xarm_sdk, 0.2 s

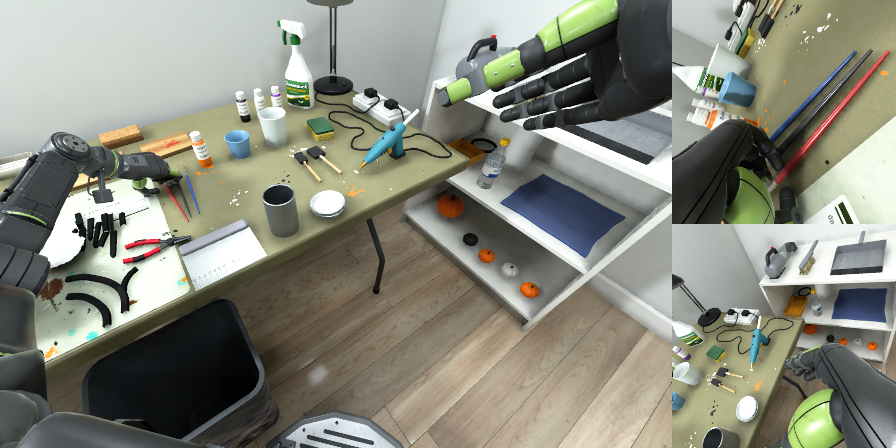R 384 -63 385, 33 71 -61, 79 -57 -23, 96, tips 15 -12 123, 21 106 124, 4 106 125, -13 107 122, -28 104 102. L 574 576 0, 27 20 -94, -73 69 -6, 9, tips 18 -29 106, 18 -64 108, 6 -43 74, -10 -40 67, -22 -39 60. Camera 98 16 493, 66 13 -74, 20 -98 0
right.set_servo_cartesian([383.5, -63.0, 385.1, -159.5, -49.0, 38.6])
right.set_gripper_position(850)
right.move_thumb(14.9, -12.0, 123.1)
right.move_index(21.1, 105.6, 124.2)
right.move_middle(3.9, 106.3, 125.3)
right.move_ring(-12.6, 106.7, 121.6)
right.move_little(-28.2, 104.3, 102.2)
left.set_servo_cartesian([573.6, 576.1, 0.1, -176.3, 19.6, -132.1])
left.set_gripper_position(83)
left.move_thumb(17.9, -29.4, 105.9)
left.move_index(17.6, -64.1, 107.7)
left.move_middle(6.3, -43.4, 74.5)
left.move_ring(-9.9, -40.4, 66.5)
left.move_little(-21.6, -39.3, 60.1)

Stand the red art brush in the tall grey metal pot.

right.set_servo_cartesian([383.9, -62.8, 385.0, -159.5, -49.0, 38.6])
left.set_servo_cartesian([571.8, 576.5, -5.3, -177.0, 19.4, -132.5])
left.set_gripper_position(50)
left.move_thumb(17.9, -33.4, 105.9)
left.move_index(18.6, -59.1, 107.7)
left.move_middle(6.2, -43.4, 74.6)
left.move_ring(-10.0, -40.8, 66.2)
left.move_little(-21.4, -39.3, 60.2)
